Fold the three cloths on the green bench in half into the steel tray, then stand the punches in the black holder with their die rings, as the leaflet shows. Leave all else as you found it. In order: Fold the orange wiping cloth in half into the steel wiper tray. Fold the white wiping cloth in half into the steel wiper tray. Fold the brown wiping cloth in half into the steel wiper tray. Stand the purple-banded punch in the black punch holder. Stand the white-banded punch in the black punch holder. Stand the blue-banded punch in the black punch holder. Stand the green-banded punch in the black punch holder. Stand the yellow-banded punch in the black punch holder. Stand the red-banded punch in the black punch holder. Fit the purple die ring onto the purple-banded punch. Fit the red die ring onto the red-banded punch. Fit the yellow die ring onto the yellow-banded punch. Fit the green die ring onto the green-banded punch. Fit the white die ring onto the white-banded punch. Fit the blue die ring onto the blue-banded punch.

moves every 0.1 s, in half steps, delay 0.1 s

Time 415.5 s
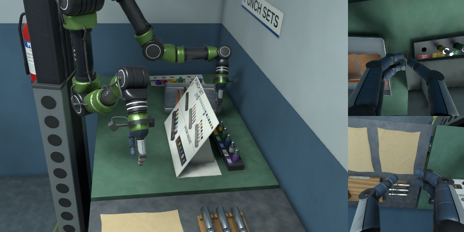C531 R479660463500600500471500596034t500474646i512525647m488525647e427653533 L564707637500600500492500400004t500510645i512487646m488491646e479643646

L493516443499526502500
L494518445499522502500
L495522448500518500500
L495524453500516500500
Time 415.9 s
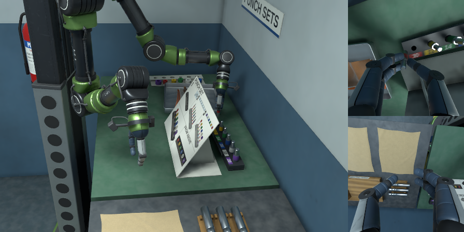C531 R479660463500600500471500596034t500474646i512525647m488525647e427653533 L563710627500600500478499402004t500510645i512487646m488491646e482642643

L496524458498514499500
L496518471
hold
hold
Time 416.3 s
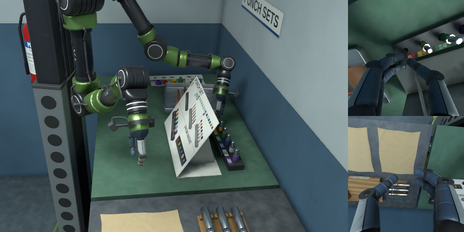C531 R479660463500600500471500596034t500474646i512525647m488525647e427653533 L563714621500600499472499404004t500510645i512487646m488491646e483641641

L498500499
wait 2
L497500501503500499500
L497502501504500497500
L497504501
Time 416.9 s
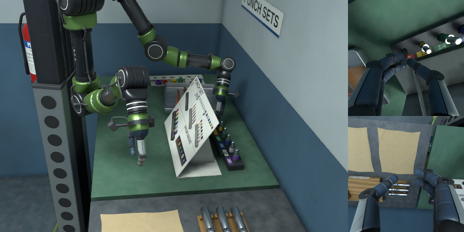C531 R479660463500600500471500596034t500474646i512525647m488525647e427653533 L563715620500600499471499404004t500510645i512487646m488491646e484641640

L497504501502500496500
L497506501502500496500
L496506500503500495500
L496506500
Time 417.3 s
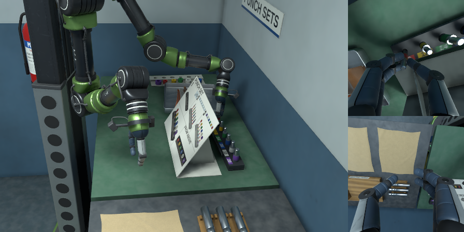C531 R479660463500600500471500596034t500474646i512525647m488525647e427653533 L563716620501600501471501404004t500510645i512487646m488491646e483642640

L497504501504500497500
hold
hold
Li500515493m500507497
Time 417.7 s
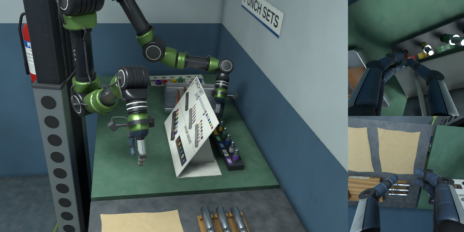C531 R479660463500600500471500596034t500474646i512525647m488525647e427653533 L563717621503600502471503404004t500510645i512487646m488491646e482642640

hold
hold
hold
hold
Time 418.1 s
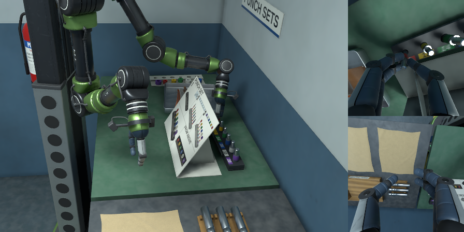C531 R479660463500600500471500596034t500474646i512525647m488525647e427653533 L563717621503600503471503404004t500510645i512488646m488491646e482642640

L496498503
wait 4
L498500499
hold
L499502497
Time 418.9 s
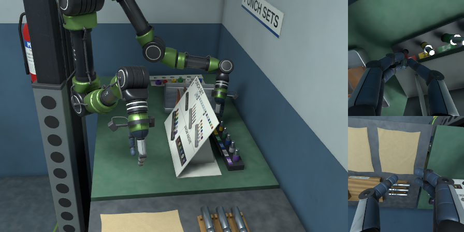C531 R479660463500600500471500596034t500474646i512525647m488525647e427653533 L563717621503600503471503404004t500510645i512488646m488491646e482642640

L498504499
L498506499
L497506501
L497506501
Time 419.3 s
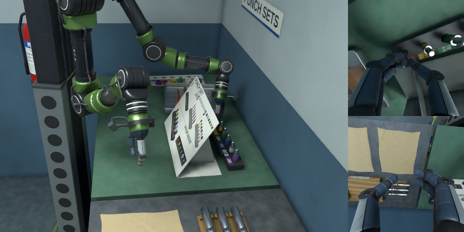C531 R479660463500600500471500596034t500474646i512525647m488525647e427653533 L563718620503600503471503404004t500510645i512488646m488491646e482642640

L497506501
L497508501
L498508499
L498508499
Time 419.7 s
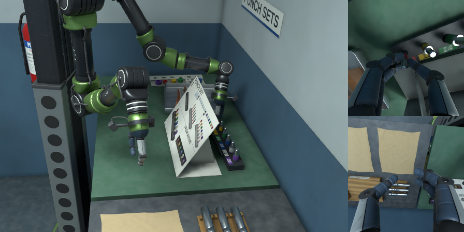C531 R479660463500600500471500596034t500474646i512525647m488525647e427653533 L563719620503600503471503404004t500510645i512488646m488491646e482642640

L497506501
L497506501
L497506501
L497506501
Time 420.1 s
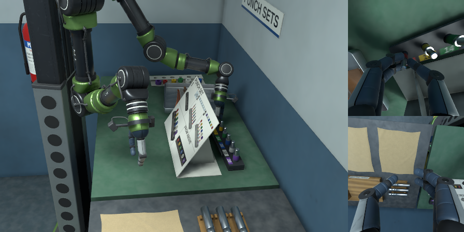C531 R479660463500600500471500596034t500474646i512525647m488525647e427653533 L563721620503600503471503404004t500510645i512488646m488491646e483642640

L497508501
L499508502
L499508502
L499506502
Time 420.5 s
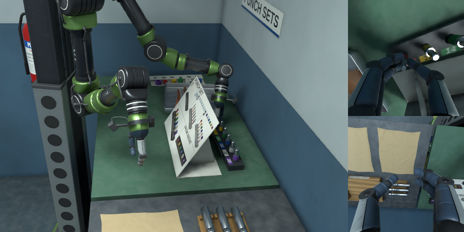C531 R479660463500600500471500596034t500474646i512525647m488525647e427653533 L563722620503600503471503404004t500510645i512488646m488491646e483641640

L497506501
L496510500
L497498501
hold
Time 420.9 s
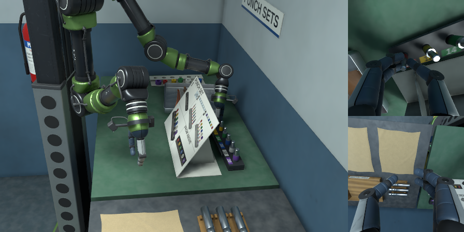C531 R479660463500600500471500596034t500474646i512525647m488525647e427653533 L563723620503600503471504404003t500510645i512488646m488491645e484641640

hold
hold
hold
hold
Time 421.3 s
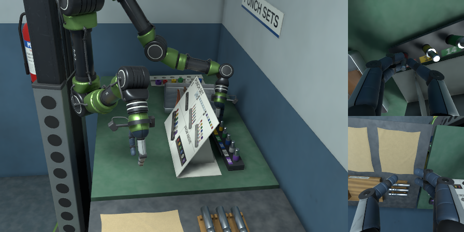C531 R479660463500600500471500596034t500474646i512525647m488525647e427653533 L563723620503600503471503404003t500510645i512488646m488491645e484641640

Lt500492497i500511496m500504499
Lt500497499i500504499m500502500
Lt500501500i500499500m500499500
L497500501t500502500i500498500m500498500
